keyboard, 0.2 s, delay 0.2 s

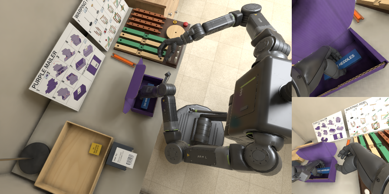R 100 830 520, -43 54 -72, -86 -1 51, 26, tips 15 27 124, 21 67 125, 4 68 125, -13 68 121, -28 70 109. L 12 977 342, 0 100 0, 95 0 -31, 35, tips 15 -21 124, 21 -71 125, 4 -71 125, -12 -71 122, -28 -68 110. Base. Camera 999, 0 95 31, 100 0 0

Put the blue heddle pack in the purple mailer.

L> thumb 0 13 2 index 0 -7 1 middle 0 -4 1 ring 0 -3 1 little 0 -1 0
